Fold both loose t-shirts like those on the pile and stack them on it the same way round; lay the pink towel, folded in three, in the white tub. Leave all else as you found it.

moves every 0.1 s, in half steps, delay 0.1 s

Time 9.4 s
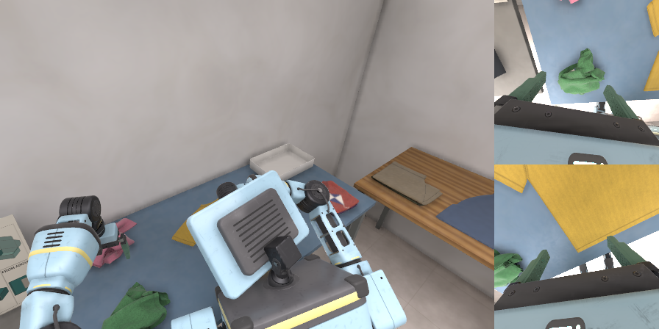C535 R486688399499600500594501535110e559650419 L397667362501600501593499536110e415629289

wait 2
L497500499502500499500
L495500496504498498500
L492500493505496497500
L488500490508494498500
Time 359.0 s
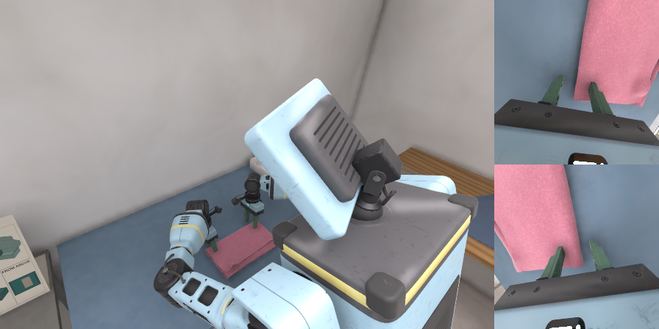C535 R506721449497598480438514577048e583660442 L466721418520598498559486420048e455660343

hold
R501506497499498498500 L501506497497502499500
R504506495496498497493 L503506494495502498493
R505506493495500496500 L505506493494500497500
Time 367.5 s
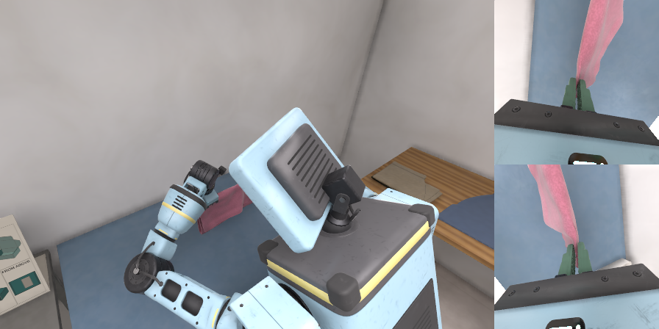C535 R501664457467592522448463577007e585652460 L460664425487592538560537430006e438653344

Re487516505 Le498518514
Re487518505 Le498518514
Re486518503 Le499518516
Re486516503 Le501516515
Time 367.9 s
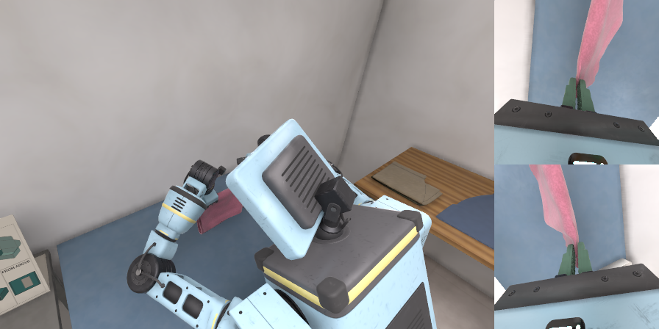C535 R501665456467592522448463577007e582656461 L460665425487592538560537430006e438657347

Re488516502 L498500501500498500500e500516513
Re488516502 Le500516513
Re488516502 Le500516513
Re487516500 Le501516515
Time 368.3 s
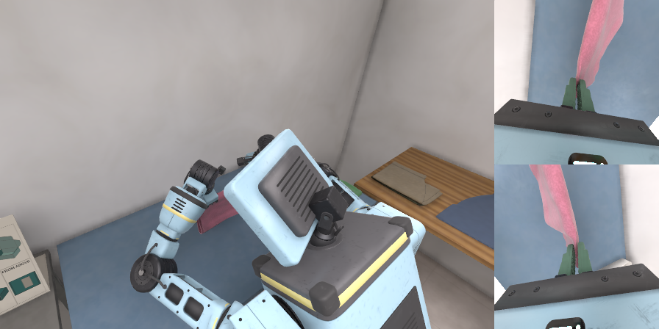C535 R501664457467592522448463577007e579660461 L460665425487592538561537430006e438661350

R500500500e487514500 Le502516512
Re489512501 Le501514511
Re491510500 L500502500e500512509
R501502502e494508501 Le501508506
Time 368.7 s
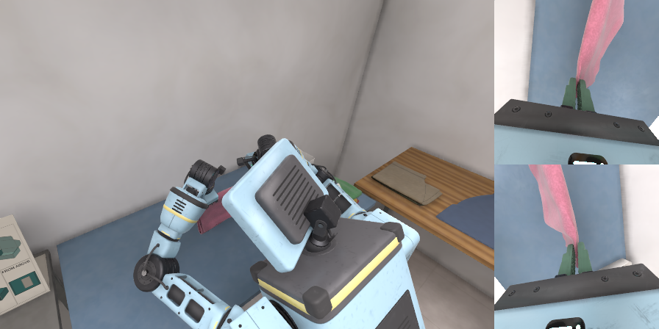C535 R501664456467592522448463577007e577663462 L460665425487592538561537430006e438664353

Re496504502 Le500504504
hold
R498502501 L500504500
hold
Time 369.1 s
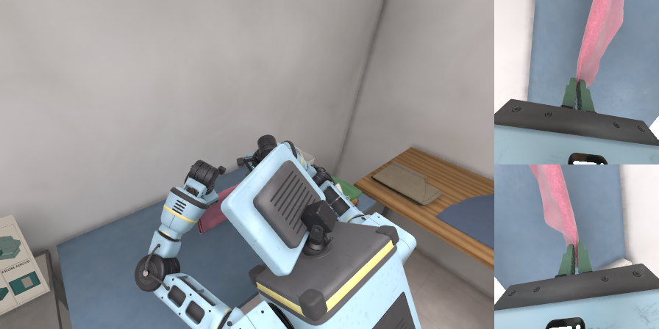C535 R501665457467592522447463577007e576664462 L460665425487592537561537430006e438665354

R500504500
hold
hold
hold
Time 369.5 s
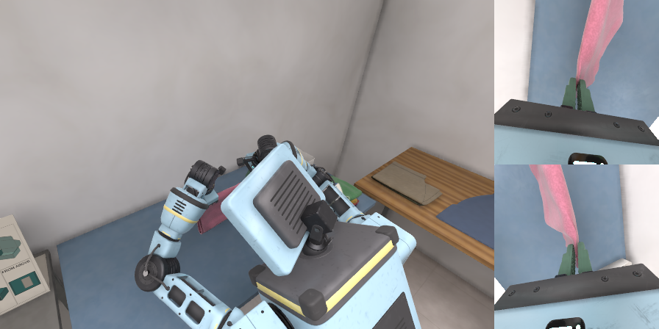C535 R501665457467592522448463577007e576664462 L460665425487592538561537430006e438665354

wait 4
B501497500
B501494500
L501500502 B501490500
B502488499
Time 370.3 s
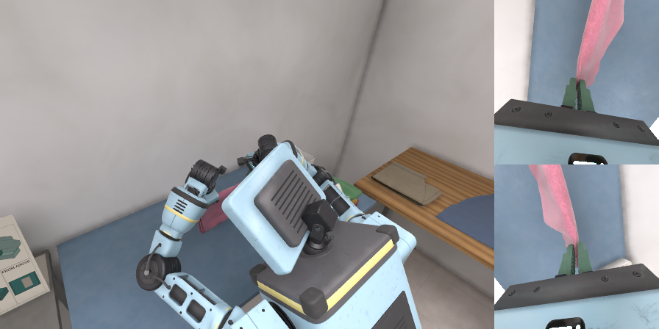C535 R502665458467592522448463577007e577664463 L461665426488592538561537430006e439665355

B503485499
B503483500
B503481500
B504478499
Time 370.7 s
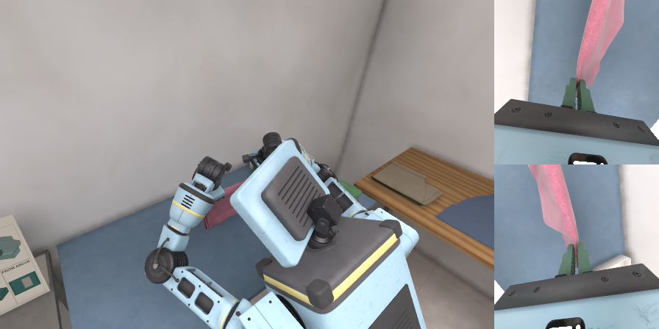C535 R507665463467592522448463577007e581664467 L466665432488592538561537430006e443665359

B504475499
B504473499
B505471499
B505470499
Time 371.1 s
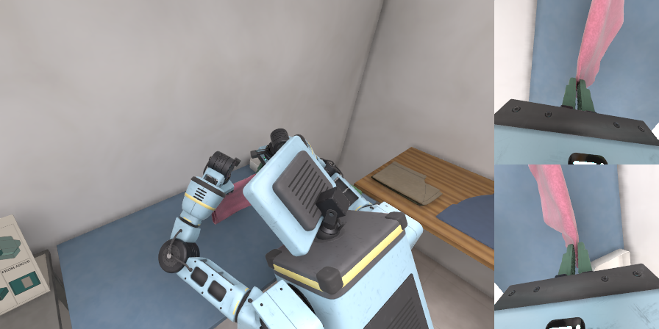C535 R515665471467592522448463577007e589664475 L474665440488592538560537430006e450665367

B506468499
B506466499
B506464499
B506463499
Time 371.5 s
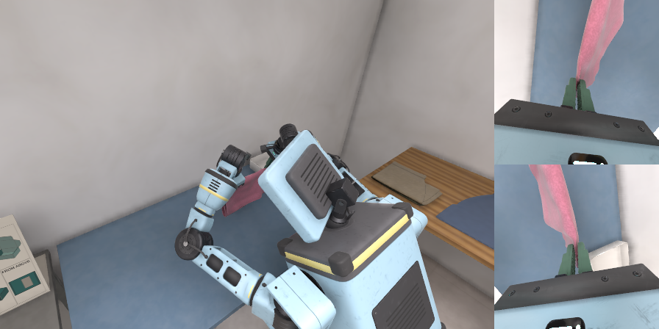C535 R525665482467592522448463577007e599664485 L484665451488592538560537429006e460665378

B506462499
B506462499
B507461499
B507460499
